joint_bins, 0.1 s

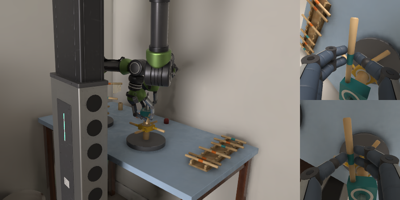R joints -39 2 89 50 -94 88, 317 108 170, -11 14 -98, 67 -72 -18, 10, tips 0 -13 143, 12 14 147, -12 14 147. L joints -69 -21 114 3 -103 23, 205 -42 169, 34 -35 -87, -59 64 -49, 10, tips 0 15 145, 12 -13 145, -12 -13 146. Torso joints 817. Base. Camera -593 -967 582, 63 73 -26, 76 -65 4

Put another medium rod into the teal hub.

128 128 128 128 127 128 37 128 126 128 128 129 128 128 130 128 128 128 128 128 128 128 37 128 130 128 128 126 128 128 126 128 128 128 128 128
